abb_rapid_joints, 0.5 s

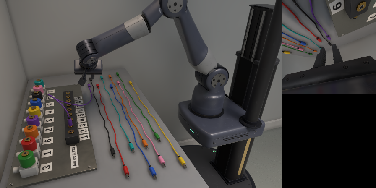R joints 4 40 73 -47 72 -69, 567 -190 90, -1 -69 -72, 99 -10 9, 21. Torso joints 354. Base. Camera 625 751 498, -27 -84 -48, -95 31 0
MoveAbsJ [4.1,39.7,72.7,-46.6,71.5,-69.2], vmax, fine, tool0;
g_MoveTo 20.8;
Set_torso [353.6];
Set_base [0.0,0.0,0.0];

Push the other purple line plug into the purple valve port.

MoveAbsJ [6.4,44.5,75.9,-55.8,66.6,-68.9], vmax, fine, tool0;
Set_base [0.0,0.2,0.0];
